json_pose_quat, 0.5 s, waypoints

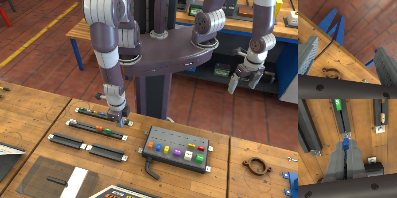R 276 -284 109, -1 0 -100, -83 56 0, 8. L 318 252 216, 0 0 -100, 0 100 0, 94. Base. Camera 816 -319 855, -64 20 -74, 29 96 0
{"right": {"position": [0.276, -0.284, 0.109], "rotation": [0.004, 0.471, -0.882, 0.000], "gripper": 0.008}, "left": {"position": [0.318, 0.252, 0.216], "rotation": [0.001, 0.000, -1.000, -0.001], "gripper": 0.094}, "base": [0.000, 0.000, 0.000]}

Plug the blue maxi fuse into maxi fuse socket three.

{"right": {"position": [0.378, -0.118, 0.103], "rotation": [-0.002, 0.472, -0.882, 0.002], "gripper": 0.000}, "left": {"position": [0.318, 0.253, 0.216], "rotation": [0.001, 0.000, -1.000, 0.000]}}
